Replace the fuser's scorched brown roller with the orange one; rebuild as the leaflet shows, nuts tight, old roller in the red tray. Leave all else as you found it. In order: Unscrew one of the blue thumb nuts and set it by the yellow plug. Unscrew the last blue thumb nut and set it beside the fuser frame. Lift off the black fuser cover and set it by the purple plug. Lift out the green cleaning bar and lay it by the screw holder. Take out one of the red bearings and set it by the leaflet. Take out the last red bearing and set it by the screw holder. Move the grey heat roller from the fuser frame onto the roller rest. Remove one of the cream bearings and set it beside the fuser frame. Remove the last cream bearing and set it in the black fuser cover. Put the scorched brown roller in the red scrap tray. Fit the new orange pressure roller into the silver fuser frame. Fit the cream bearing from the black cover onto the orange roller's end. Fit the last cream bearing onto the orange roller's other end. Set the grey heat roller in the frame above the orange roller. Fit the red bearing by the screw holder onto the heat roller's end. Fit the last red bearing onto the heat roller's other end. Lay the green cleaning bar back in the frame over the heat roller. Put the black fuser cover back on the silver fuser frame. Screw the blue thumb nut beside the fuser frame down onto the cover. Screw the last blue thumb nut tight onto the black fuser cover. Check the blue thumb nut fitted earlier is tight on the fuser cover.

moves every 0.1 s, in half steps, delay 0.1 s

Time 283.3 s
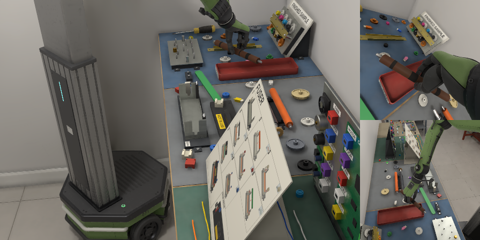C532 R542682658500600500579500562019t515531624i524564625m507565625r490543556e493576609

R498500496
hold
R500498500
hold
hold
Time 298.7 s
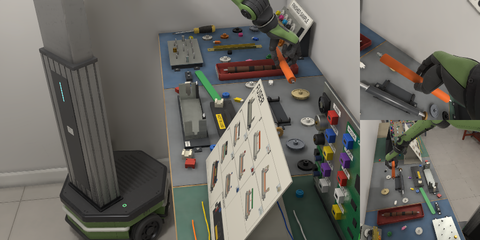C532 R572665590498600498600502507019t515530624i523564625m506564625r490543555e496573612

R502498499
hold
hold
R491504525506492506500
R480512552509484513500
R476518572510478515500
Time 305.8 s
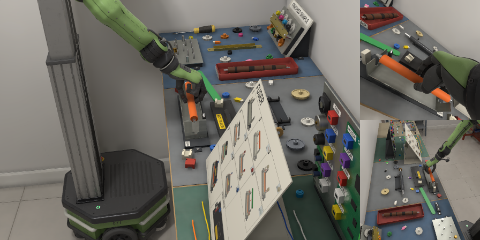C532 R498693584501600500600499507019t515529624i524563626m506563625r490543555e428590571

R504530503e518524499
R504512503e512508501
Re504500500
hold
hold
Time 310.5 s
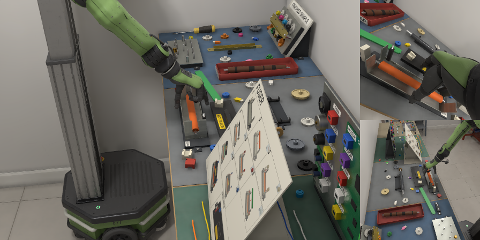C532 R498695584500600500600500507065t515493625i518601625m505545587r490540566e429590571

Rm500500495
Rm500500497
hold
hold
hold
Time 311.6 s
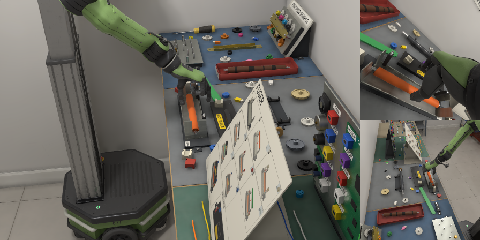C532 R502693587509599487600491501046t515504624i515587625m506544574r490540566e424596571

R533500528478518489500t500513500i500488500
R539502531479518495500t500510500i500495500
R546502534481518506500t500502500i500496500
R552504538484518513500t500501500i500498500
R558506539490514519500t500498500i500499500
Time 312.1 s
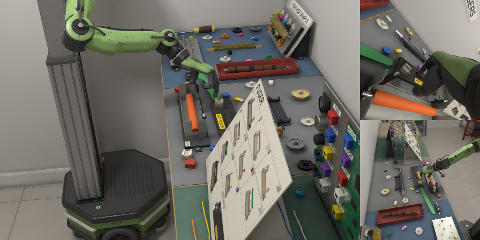C532 R512693595509594466598486487026t515518624i515575625m506543574r490540566e414631587

R551512531494508519500t500505499i500495499m500500499r500500499
R538518525498502517500t500502500i500499500m501500500r500500501
R518512513t500504500i500496500r500500499
R505504504499498503500t500500501i500502501m500500501r500500501
R499500498
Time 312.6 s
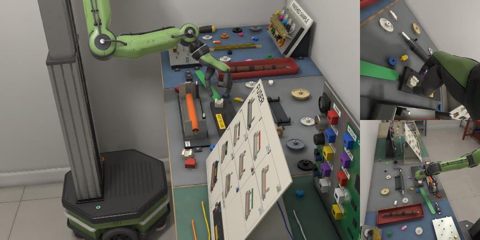C532 R522696601494593463598499482021t515521624i515571625m507543574r490540566e428649607

hold
hold
hold
R500516500
R500530500503498501500
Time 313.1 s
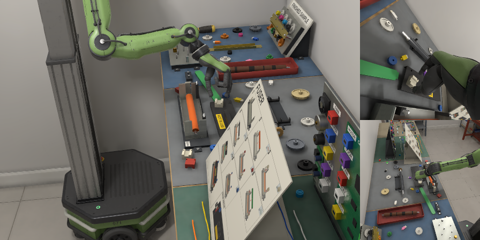C532 R522697601495593463599499483023t515520625i515573626m506543574r490540566e428649607

R501530502
R501524502503498501500
R500512500500498500500
hold
hold
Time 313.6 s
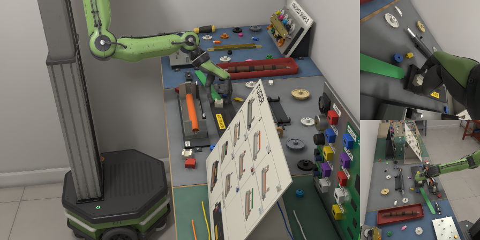C532 R522703601494593464599500485023t515520625i515573626m506543575r490540566e428651609

Rt500506500i499495500
Ri499494500
Rt500506500i500494500
Rt500506500i500494500
Rt501504499i501494499m500500499r500500499
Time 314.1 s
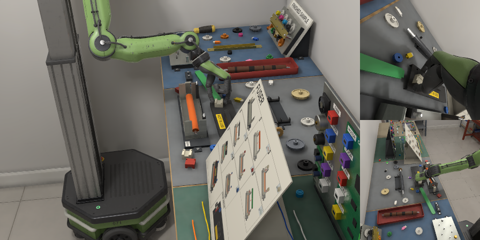C532 R522703601495593464599500485015t515526625i515568626m506543574r490540566e428650609

Rt501509497i501489497m500500497r500500497
Rt501514496i502485495
Rt501515496m500500497r500500497
Rt501515496m500500497r500500497
Rm500500497r500500497
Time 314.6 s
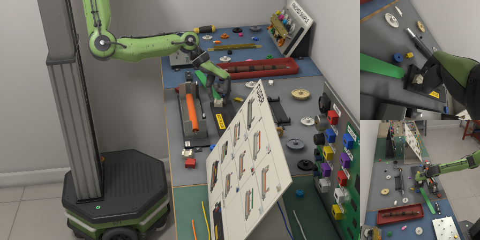C532 R522703601495593464599500485012t515527624i515565625m506543571r490540563e428650609

Rm500500497r500500497
Rm500500497r500500497
hold
Rm500500497r500501497
R501490502e500490500
R501476502i502486496m500500497e500476500
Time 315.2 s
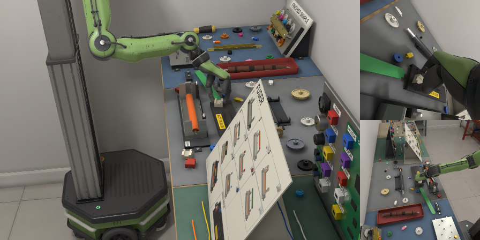C532 R522703601495593464599500485012t515528624i515565625m506544566r490541558e428650609

R500468500m500501498r500501499e500466500
R498470501e500468500
R498484501e500480500
R500496500
hold
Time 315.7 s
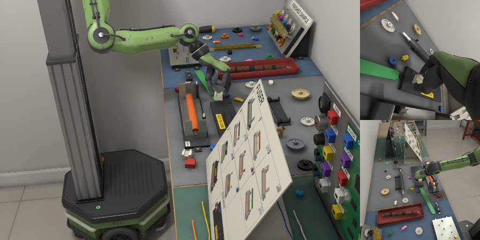C532 R521696601495593464599500485012t515528624i515565625m507544563r490542556e428644609

hold
hold
R496474505497498499500
R489450508494496497500
R476444515494492497500
R461450525496490497500
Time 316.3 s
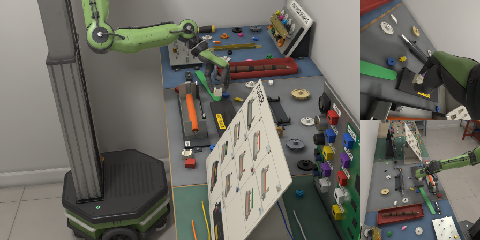C532 R520689602497592462599498487012t515528624i515565625m507545563r490542556e425642605

R445464537499488498500
R432478546501484502500
R428490548504484503500
R433498545505484504500
R448502538505488504500
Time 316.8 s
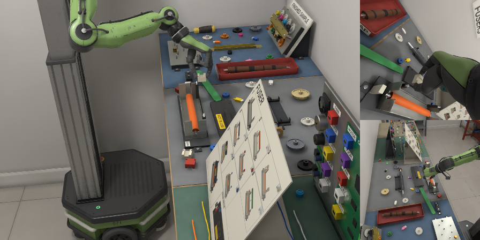C532 R506682612502592461600497499012t515528624i515565625m507545563r490542556e413637600

R461502528504492503500
R471502522504494503500
R479502516
R489502508503498501500
hold
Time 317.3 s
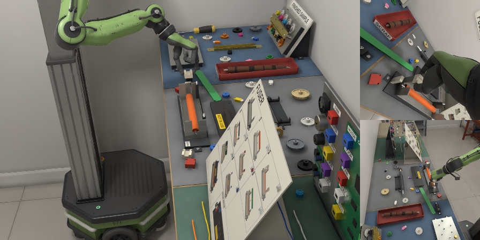C532 R496682618503593464600500507012t515528624i515565625m507545563r490542556e405634598

R499500503
hold
R500500500
R500508500t500515496m500501499r500501499e501508502
R500518500e501520502
R500522500e501524502
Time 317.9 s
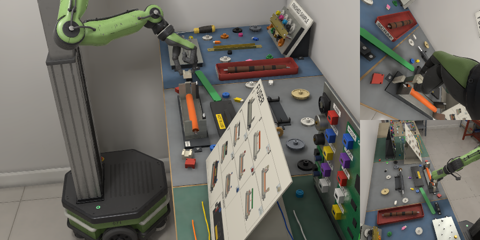C532 R495683619503594465600500507012t515528624i515565625m507545563r490542556e405634598

R500514500e500516500
hold
hold
hold
R500504500e500506500
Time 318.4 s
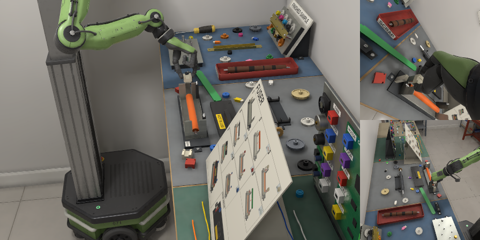C532 R495686619503594465600500507013t514528624i515565625m507545562r490543555e405638598

R500514500e500516500
R500518500e500520500
R500512500e500514500
hold
hold
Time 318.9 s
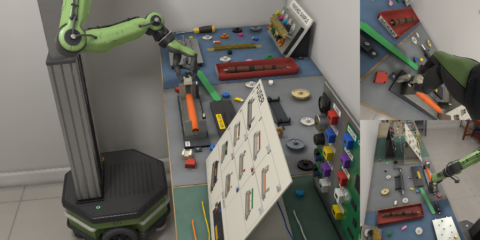C532 R495689619503594465600500507013t514528624i515565625m507545562r490543555e405641598

hold
R500506500e501508502
R500522500e501524502
R498536501e500538500
R498542501e500544500
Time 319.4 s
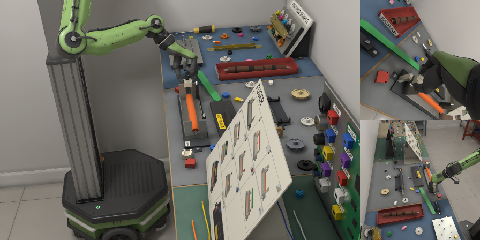C532 R495692619503594465600500507013t514528624i515565625m507545562r490543555e405643599

R498536501e500540500
R498522501e500524500
hold
hold
hold
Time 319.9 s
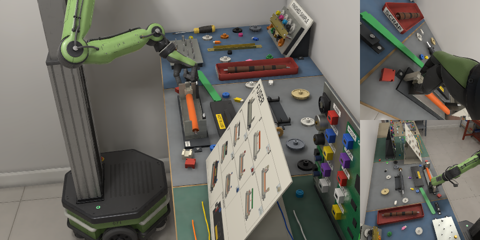C532 R495699619503594465600500507012t514528624i515566625m507545562r490543555e405650598

hold
Rt502511497i502489497
Rt501504499i501496499
Rt500499500i500501500
Rt500498500i500502500
Rt500496500i500503500
Rt500495500i500504500
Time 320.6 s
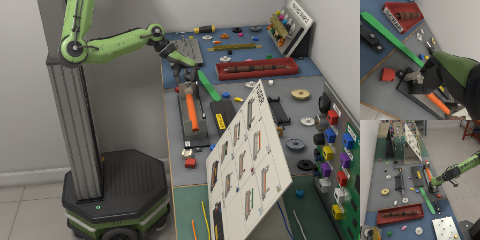C532 R495699619503594465600500507015t514527624i515568625m507545562r490543555e405650598

Rt500495500i500504500m500499505r500498504
Rt501497500m500499506r500497506
Rm500500506r500498508
Rm500500506
Rm500499505r500500504
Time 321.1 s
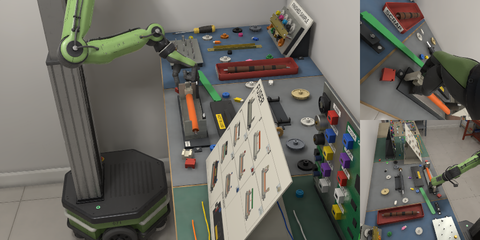C532 R495699619503594465600500507022t515522624i515573625m507544568r490540561e404650598

Rm500500502r500500503
Rm500500502
Rm500500502
hold
R500498500
R500490500e501492502
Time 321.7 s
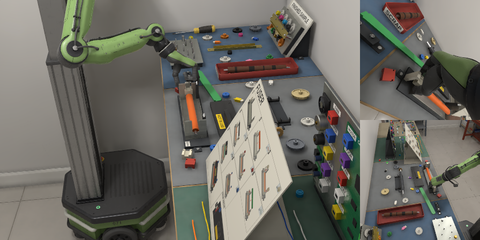C532 R495699619503594465600500507022t515521624i515573625m507544574r490541566e405650598

R500476500e501478502
R501460502e503464501
R500450500e503456496
R502446499e504452495
R502450499e503454496
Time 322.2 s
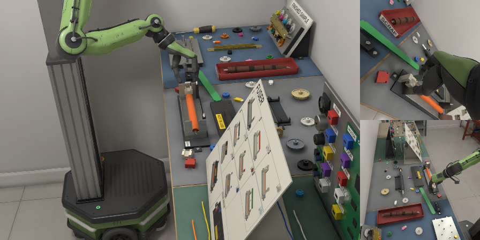C532 R495689619503593465600499507022t515521624i515573625m507544574r490541566e405643598

R502452499e502456499
R500456500e500456500
R500462500e499458503
R499474498e497468506
hold
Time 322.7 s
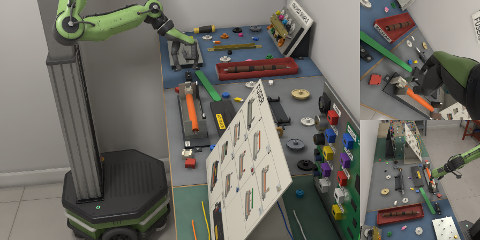C532 R495677619503593465600499507022t515521624i515573625m507544574r490541566e405630598

R500498500
R501500502500500500500
hold
hold
R498498467498504496500t500499500
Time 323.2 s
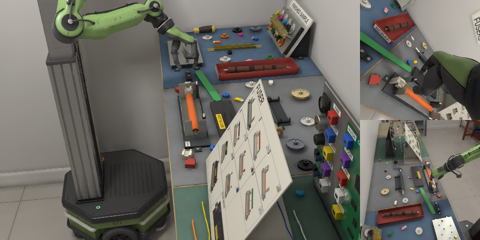C532 R495677619503594465600500507022t515521624i515573625m507544574r490541566e405629599

R499496435499508494500
R501500418501510493500
R506504410503510494500
R510506408506510494500
R512506409508512498500
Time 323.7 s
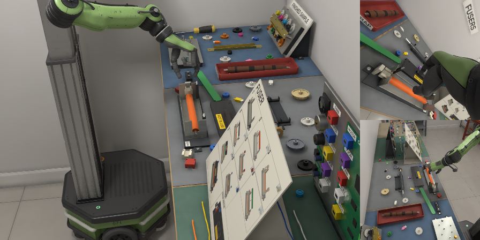C532 R496677600505594466600495500023t515521624i515573625m507544574r490541566e410608581

R515510406511512499500
R517516402513510500500
R517520402516508500500
R515518410521504500500
R509510425522500499500
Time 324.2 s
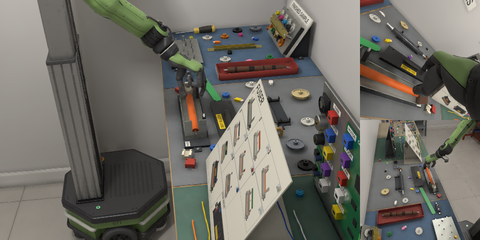C532 R500682574503597478599495490023t515521624i515573625m507544574r490541566e425583571

R504502436523496501500
R500496441525494500500
R494488439525496500500
R488480431523498501500
R481470424522500499500
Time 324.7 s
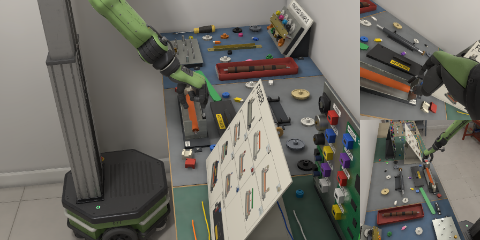C532 R500681557502600500600498493023t515521624i515573625m507544574r490541566e429579571

R475462416519506501500
R471456413515510503500
R475460420505512502500
R481470431498514501500
R490484460498510501500
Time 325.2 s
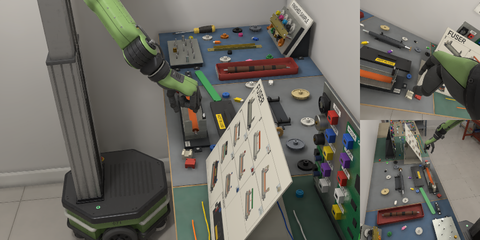C532 R494671535502599513599500485023t515521624i515573625m507544574r490541566e431577571

hold
R500500500
hold
hold
R500508500e500508500
R500520500e500520500
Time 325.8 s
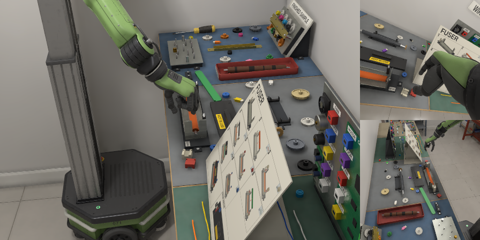C532 R493670532502599512598500482023t515521624i515573625m507544574r490541566e431577571

R500534500e500534500
R502546499e498542501
R502556499e496548500
R502554499e496548500
R502550499e497546499
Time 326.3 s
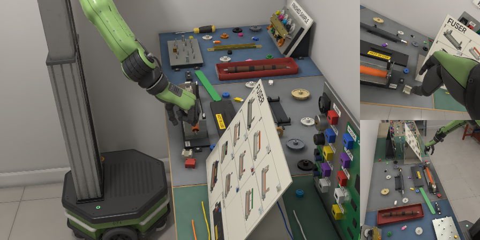C532 R493682532503599511598500481023t515521624i515573625m507544574r490541566e430590571

R502548499e500544500
R504546498e500544500
R503546496e500544500
R503548496e500544500
R502546499e500544500
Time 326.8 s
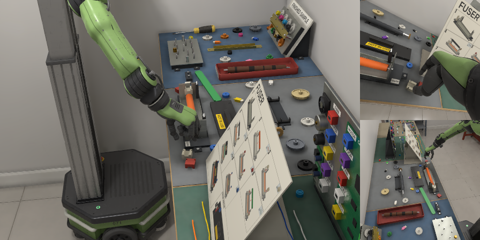C532 R493694532503599511598500481023t515521624i515573625m507544574r490541566e430600571

R502536499e504540500
R503522496e504524500
hold
hold
hold
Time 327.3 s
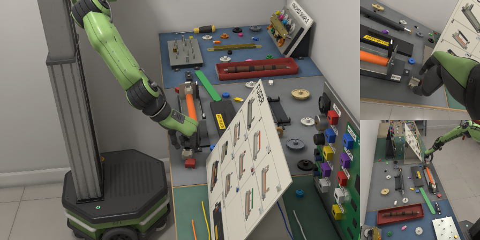C532 R493700531502599512598500482023t515521624i515573625m507544574r490541566e431608571

hold
hold
R500504500
R499514503e500514500
R498528501e500526500
